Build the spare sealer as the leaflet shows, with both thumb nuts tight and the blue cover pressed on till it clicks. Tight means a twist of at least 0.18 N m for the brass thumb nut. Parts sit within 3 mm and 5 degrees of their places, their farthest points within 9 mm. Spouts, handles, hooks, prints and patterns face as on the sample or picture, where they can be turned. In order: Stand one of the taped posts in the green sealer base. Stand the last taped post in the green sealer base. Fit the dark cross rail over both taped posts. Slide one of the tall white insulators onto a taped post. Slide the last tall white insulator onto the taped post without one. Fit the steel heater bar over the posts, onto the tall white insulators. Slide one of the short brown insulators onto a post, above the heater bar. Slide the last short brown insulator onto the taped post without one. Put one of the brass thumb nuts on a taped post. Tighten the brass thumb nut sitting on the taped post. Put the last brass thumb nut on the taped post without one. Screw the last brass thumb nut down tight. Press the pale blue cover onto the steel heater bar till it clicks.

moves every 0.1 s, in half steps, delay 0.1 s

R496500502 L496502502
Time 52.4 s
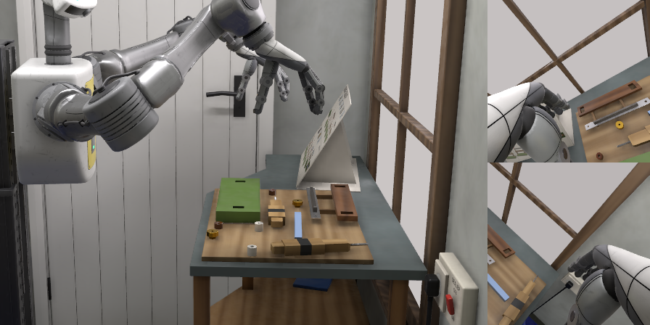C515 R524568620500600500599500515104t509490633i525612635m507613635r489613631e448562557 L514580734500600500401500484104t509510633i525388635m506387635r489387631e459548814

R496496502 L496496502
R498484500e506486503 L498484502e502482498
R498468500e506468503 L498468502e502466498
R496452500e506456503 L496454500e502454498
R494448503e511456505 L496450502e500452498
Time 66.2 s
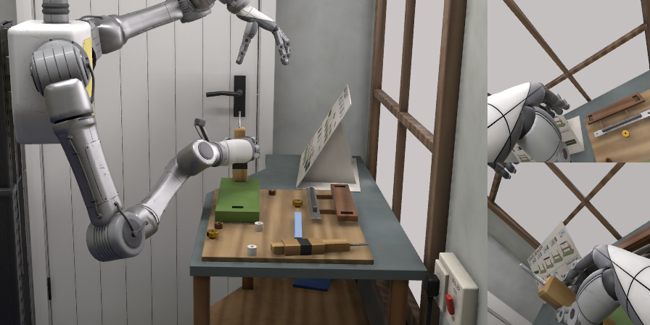C515 R500616748502513599600498499024t515527634i527567636m506568635r489574631e431645630 L514556735500600500401500484104t509510633i525388635m506387635r489387631e459523814

Rt505545479
Rt505545479i502473488
Rt505545480
R500514500t504545480i500473489r500495499
R504516500t505546479i491476490
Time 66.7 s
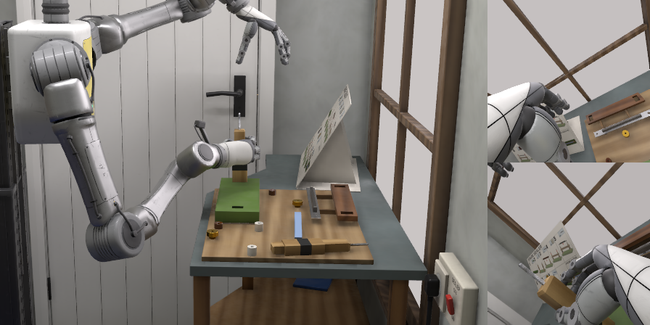C515 R500617748502513599600498499023t515526634i532566635m506567635r490573631e431645630 L513556735500600500401500484104t509510633i525388635m506387635r489387631e459523814

Rt505547479
R504518500t505546479i492475489
Rt506546479r499494499
Rt506545479i497473488
Rt506545480
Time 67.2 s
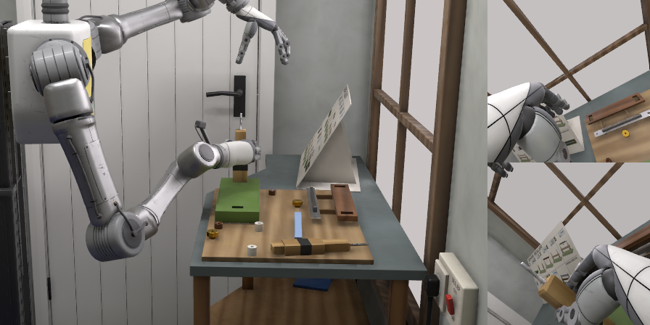C515 R501617748502512599600497499024t515528634i518568635m505568635r489574631e431645630 L513556735500600500401500484104t509510633i525388635m506387635r489387631e459523814

R502514500t506545479
R502506500t506546479r500493498
R500504498t502525493i503485495m500492497r500497499
R500504498t500501500i499500500m500499500r501500500
Rt500499500i499501500m500501500r500501500
Rr500501500
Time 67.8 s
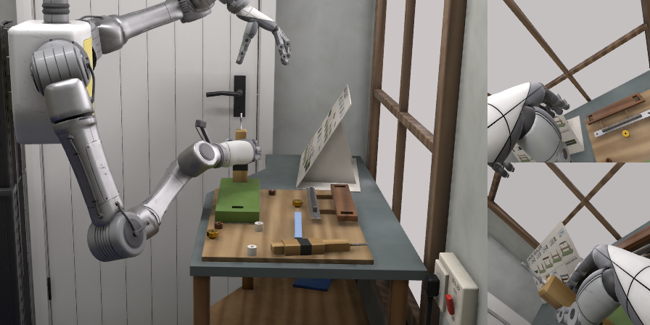C515 R501617748502513599600497499025t515526634i519568635m505568636r488574631e432645630 L514556735500600500401500484104t509510633i525388635m506387635r489387631e459523814

Ri499501500m500501500r500502500
Rt500501500i499501500m500502500r500502500
Rt500497499i499505500m500505500r500505500
Rt499495500i502509500m501509500r500508500
Rt499493499i504512500m501511500r500510500
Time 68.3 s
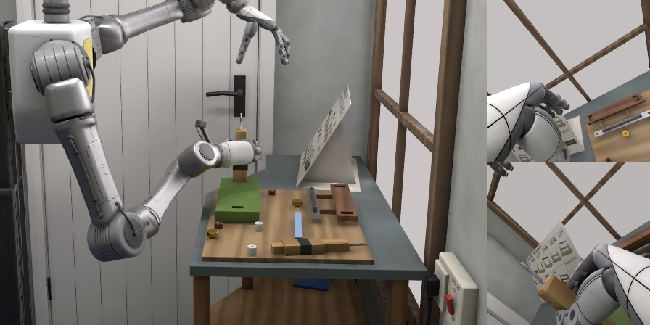C515 R501617748502514599600498499032t514523634i517572635m505572636r488578631e431645630 L513556735500600500401500484104t509510633i525388635m506387635r489387631e459523814

R498500500t499496500i504508500r500506500
Rt500499500i505505500m501504500r500502500
Ri504501500r500499500
R497498492r500498500
R498494480r500497500
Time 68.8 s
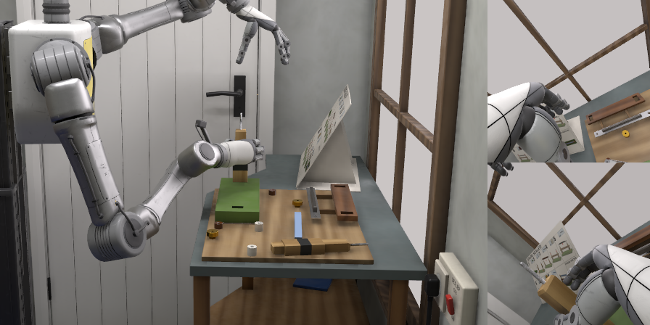C515 R501617748502514599600498498047t513519634i524582635m506582636r488585631e431645630 L513556735500600500401500484104t509510633i525388635m506387635r489387631e459523814

R500484464
R498468448500500500500
R510462434495506505500e541474439
R534468429487512512500
R552478431482518516500
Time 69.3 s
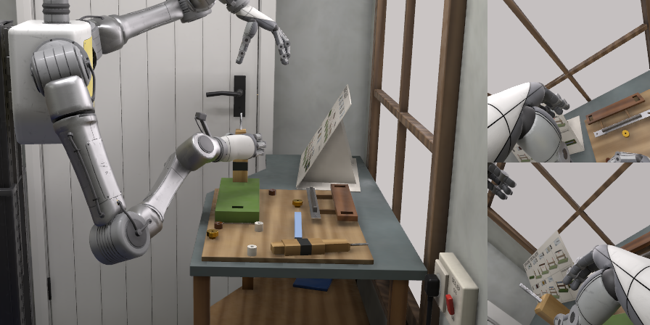C515 R503611736504516599600500496046t513519634i525582636m506582636r488582631e435642620 L513556735500600500401500484104t509510633i525388635m506387635r489387631e459523814

R555486437478522519500
R549492442476524519500e562458476
R547494442476524521500
R549494442476524521500
R549496442474524521500
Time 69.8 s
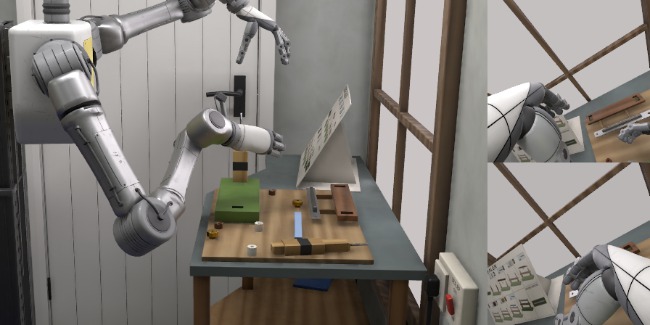C515 R517608719518537591596515475046t513519634i525582636m506582636r488582631e449632611 L514556735500600500401500484104t509510633i525388635m506387635r489387631e459523814

R549498442474524521500e562454494
R547502442474524521500e560452493
R545502438474524519500
R541504437474524521500
R539506437476524521500
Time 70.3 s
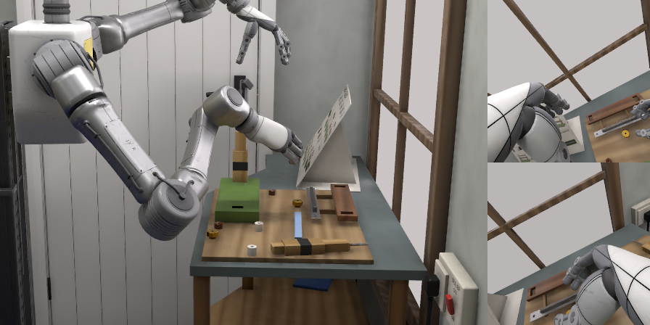C515 R529609704527557578586523454046t513519634i525582636m506582636r488582631e463622608 L514556735500600500401500484104t509510633i525388635m506387635r489387631e459523814

R537508437476524521500e540460499
R536512435474524521500
R532514434474522521500
R530516432476522521500
R528516432476524519500
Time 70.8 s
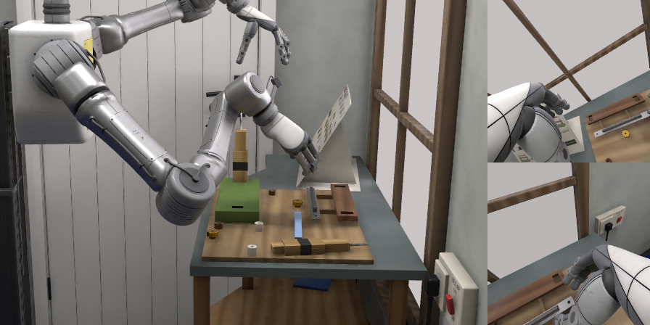C515 R539612686528577558569526432046t513519634i525582636m506582636r488582631e471613608 L514556735500600500401500484104t509510633i525388635m506387635r489387631e459523814

R524518433474524519500e529458492
R522522433474524521500e536438477
R520524431474524521500e533432472
R518524431476524521500e533424470
R518526431476522521500e534412468
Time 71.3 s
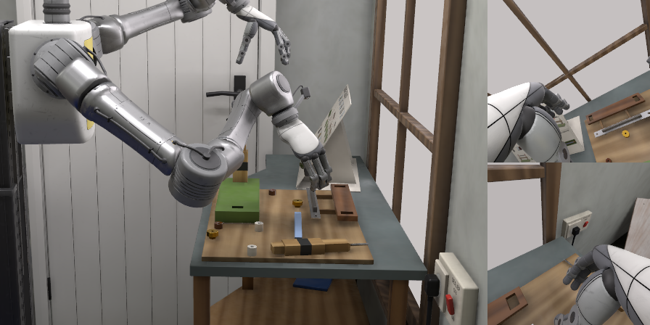C515 R545618668522591534548520414046t513519634i525582636m506582636r488582631e478601604 L514556735500600500401500484104t509510633i525388635m506387635r489387631e459523814

R516528432476522521500e533410474
R516530432476524521500e529418486
R516532432476524521500e526432501
R516542434478522519500e523442505
R516554434480518517500e521448507
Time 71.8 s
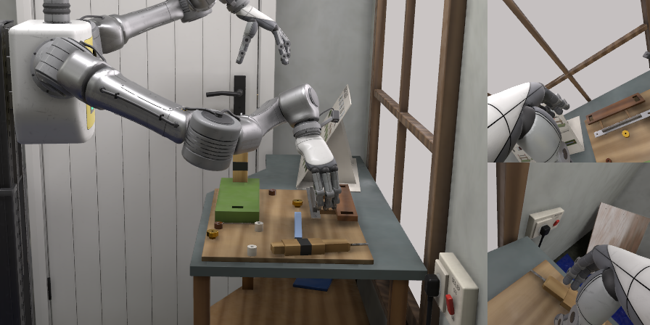C515 R550626648508599511525508404046t513519634i525582636m506582636r488582631e485581598 L514556735500600500401500484104t509510633i525388635m506387635r489387631e459523814

R513556442485512512500e515456504
R506550463e508478503
R500534484498502500500e502496504
R498516496
hold
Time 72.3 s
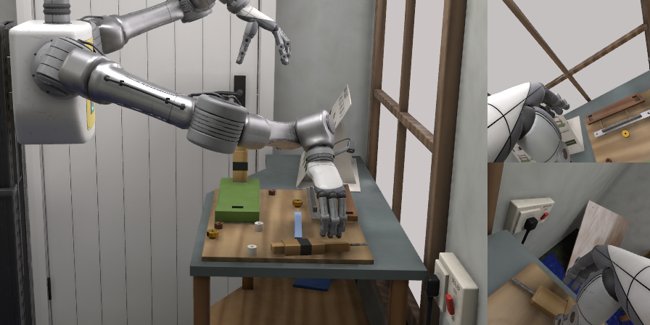C515 R552639636500600500515500401046t513519634i525582636m506582636r488582631e487573598 L514556734500600500401500484104t509510633i525388635m506387635r489387631e459523814

R498502502
hold
R498510502
R500524502
R500536502500498500500
R500538502
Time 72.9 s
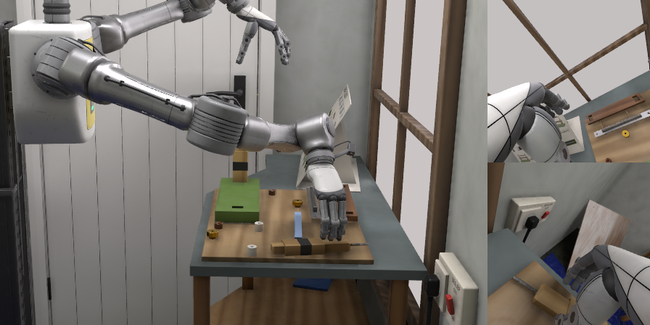C515 R552640636500600500515500401046t513519634i525582636m506582636r488582631e487575599 L514556735500600500401500484104t509510633i525388635m506387635r489387631e459523814

R498532502
R498526500
R498518500
hold
hold
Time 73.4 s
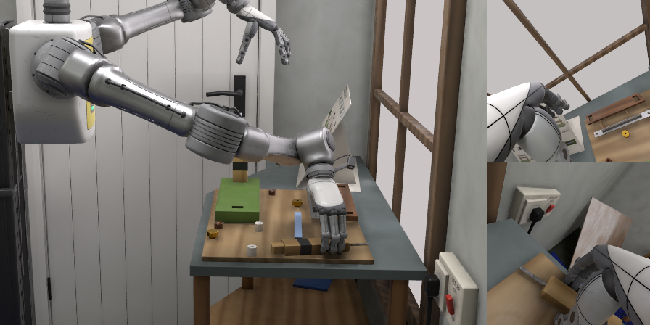C515 R553648636500600500516500401046t513519634i525582636m506582636r488582631e487579601 L514556735500600500401500484104t509510633i525388635m506387635r489387631e459523814

Rt500501500i500498500m500498500r500498500
Rt501505500i500495500m500494500r500495500
Ri500495500r500495500
Ri500495500m500494500r500495500
Rt501503500i500495500m500494500r500495500
Rt500503500i500495500m500494500r500495500
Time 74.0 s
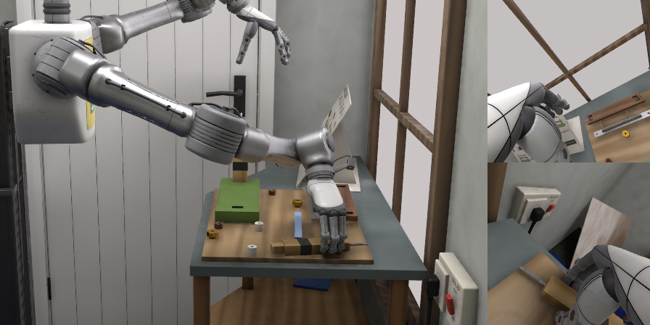C515 R553649636500600500516500401037t514523634i525577636m506576636r488578631e487579601 L514556735500600500401500484104t509510633i525388635m506387635r489387631e459523814

Rt501503501i500495500m500494500r500495500
Rt500499500i500495500m500494500r500500499
Ri500495500m500494500
Ri500495500m500499500
Ri500494500r500501500
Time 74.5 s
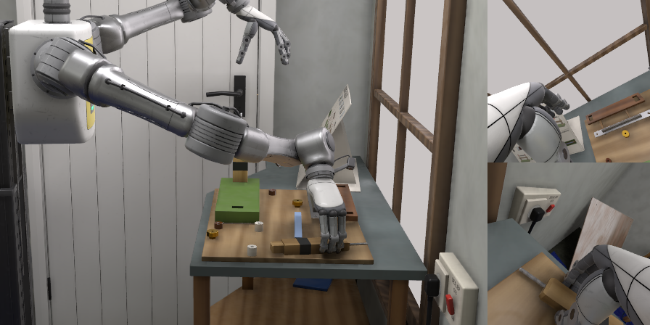C515 R553649636500600500516500401029t514523634i525569636m506568636r488575631e487579601 L514556735500600500401500484104t509510633i525388635m506387635r489387631e459523814

Ri500494500m500501499
Rt501513498i499494498m500494498
Rt502526494i498489495m500491497r500498500
Rt504535489i498485493m500489496r500497499
Rt503533490i498484493r500497499
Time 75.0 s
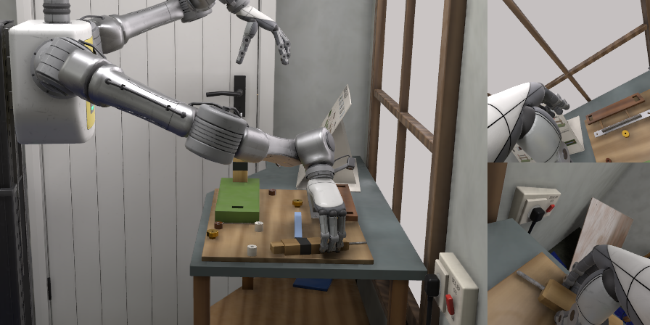C515 R553649636500600500516500401026t514524634i525565636m506566635r488575631e487579601 L514556735500600500401500484104t509510633i525388635m506387635r489387631e459523814

Rt503532490i498482493m499488496r500497500
Rt503532490
Rt503532489
R498498500t503532489r500496499
R498486500t503533489m500489495
R498466500t503532490
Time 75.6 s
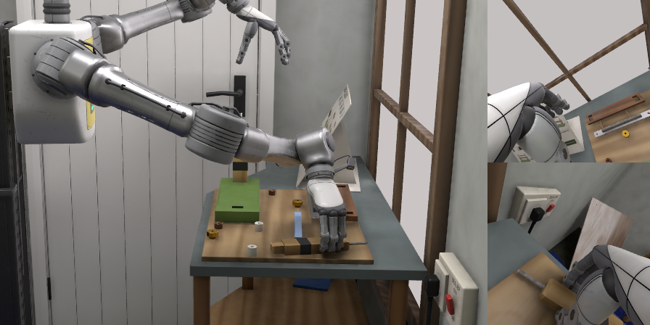C515 R553649636500600500516500401024t514525634i525565635m506566636r488573631e487579601 L514556735500600500401500484104t509510633i525388635m506387635r489387631e459523814

R496438500504498498500t503532490m500488495e504464485
R496416499509494493500t503532489e498450468
R496404497515488488500t503532489
R496404497520482483500t503532490
R496408497524480481500t503532490
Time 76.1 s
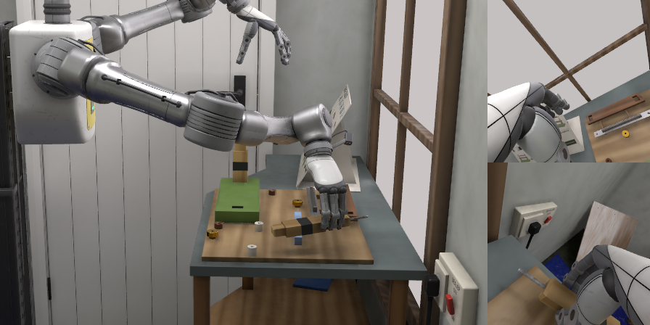C515 R553635636504600504519503402024t514525634i525565635m507566636r488573631e485570593 L514556735500600500401500484104t509510633i525388635m506387635r489387631e459523814

R495412495526480479500t503532490
R495414495526478479500t503532490e458454439
R493416495526478481500t503532489e454454441
R494416497526480481500t503532489e451458444
R496418497526480479500t503532489
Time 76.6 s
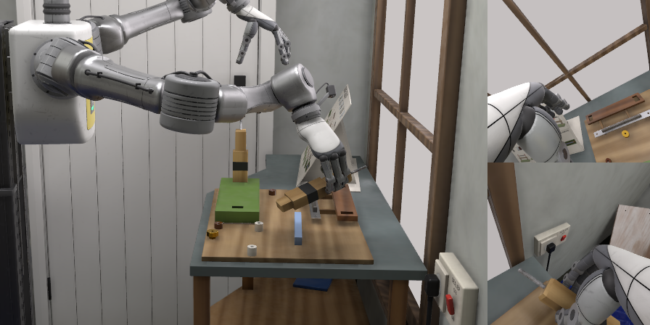C515 R553609636520593530541520411024t514525634i525565635m507566636r488573631e474559576 L514556734500600500401500484104t509510633i525388635m506387635r489387631e459523814

R498416496526480479500t503532490
R496416497526478479500t503532490
R490418501526478481500t503532489
R485420508526480479500t503532489
R474430519526480479500t503532489e452470470
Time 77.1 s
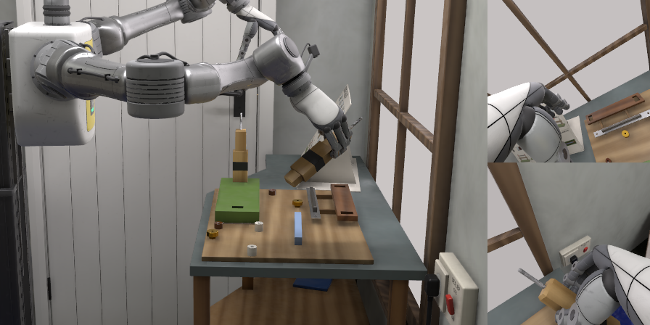C515 R552587636528579554561529426024t514525634i525565635m507566636r488573631e460550564 L514556734500600500401500484104t509510633i525388635m506387635r489387631e459523814

R461444531526478479500t503532489e450476470
R451466542526478479500t503532489m499488494e452486474
R442492551526480479500t503532489
R440514556526480481500t503532490r501496499
R440530556526478481500t503532490
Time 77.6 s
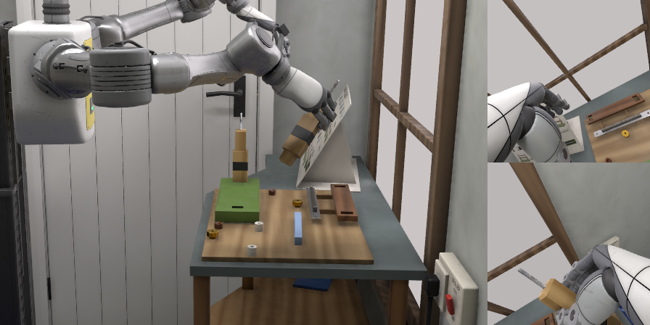C515 R542574646530559575578529445024t514525634i525565635m506566636r488573631e447546556 L513556734500600500401500484104t509510633i525388635m506387635r489387631e459523814

R440538556526478479500t503532490
R440540556528478478500t503532490i497483494
R442542555528478480500t503532490
R442542555526480481500t503532490m500488495
R442540555526480479500t503532490
